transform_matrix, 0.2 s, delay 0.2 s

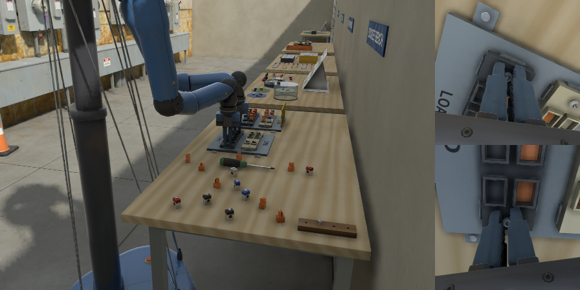R 409 -27 37, 0 0 -100, 94 -35 0, 9. L 517 127 37, 0 0 -100, 94 -35 0, 9. Base. Camera -138 -1402 564, 32 88 -34, 94 -34 0
right matrix: 0.353 0.936 0.000 0.409 0.936 -0.353 0.003 -0.027 0.003 -0.001 -1.000 0.037; gripper: 0.009
left matrix: 0.346 0.938 0.002 0.517 0.938 -0.346 0.003 0.127 0.003 0.001 -1.000 0.037; gripper: 0.009
base: 0.000 0.000 0.000

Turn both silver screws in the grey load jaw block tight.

right matrix: 0.349 0.937 0.003 0.410 0.937 -0.349 -0.001 -0.027 0.000 0.003 -1.000 0.043; gripper: 0.024
left matrix: 0.345 0.939 0.002 0.517 0.939 -0.345 0.003 0.127 0.004 0.001 -1.000 0.042; gripper: 0.024
